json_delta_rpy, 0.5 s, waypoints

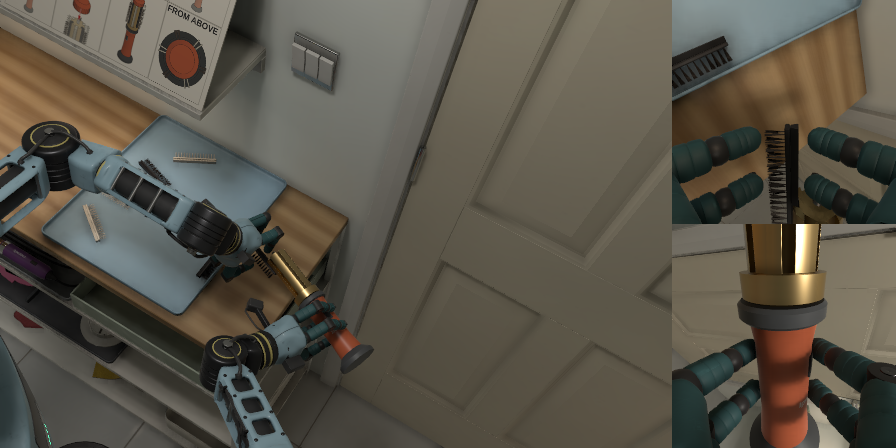R 597 -51 90, 94 3 -33, 33 -3 94, 34, tips 18 -25 130, 19 25 130, -19 24 130, -19 -24 131. L 563 147 79, 52 12 -84, 85 4 53, 28, tips 19 22 109, 19 -22 109, -19 -22 109, -19 22 109. Base. Camera 178 -460 1213, 40 42 -81, 84 -53 13

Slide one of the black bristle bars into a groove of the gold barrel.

{"right": {"position": {"x": -0.5, "y": 0.2, "z": 1.1}, "rotation": {"roll": -0.1, "pitch": 0.0, "yaw": 0.0}, "grip": 0.17, "thumb": {"thumb_x": 0.0, "thumb_y": 31.1, "thumb_z": -14.7}, "index": {"index_x": 1.0, "index_y": -46.0, "index_z": -28.0}, "middle": {"middle_x": 1.0, "middle_y": -45.0, "middle_z": -28.0}, "ring": {"ring_x": 1.0, "ring_y": 45.0, "ring_z": -28.0}}, "left": {"position": {"x": -5.2, "y": 58.0, "z": 5.8}, "grip": 0.26, "thumb": {"thumb_x": 0.0, "thumb_y": -0.5, "thumb_z": 0.0}, "index": {"index_x": 0.0, "index_y": 0.0, "index_z": -0.1}, "middle": {"middle_x": 0.0, "middle_y": -0.1, "middle_z": -0.1}, "ring": {"ring_x": 0.0, "ring_y": 0.5, "ring_z": -0.1}}, "base": {"forward": 0.0, "left": -0.2, "turn_left": 0.0}}
